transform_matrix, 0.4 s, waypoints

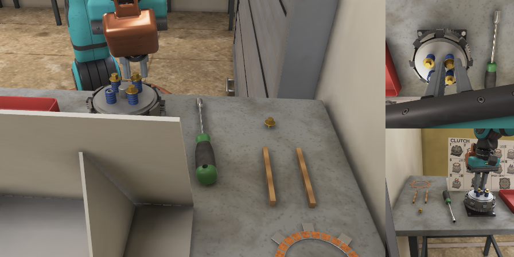R 543 203 117, 0 0 -100, -13 99 0, 17. Camera 1064 285 391, -79 2 -61, 3 100 0
matrix: -0.992 -0.127 -0.002 0.543 -0.127 0.992 0.003 0.203 0.001 0.003 -1.000 0.117; gripper: 0.017

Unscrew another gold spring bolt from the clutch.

matrix: -0.589 0.808 0.001 0.543 0.808 0.589 0.003 0.203 0.002 0.002 -1.000 0.117
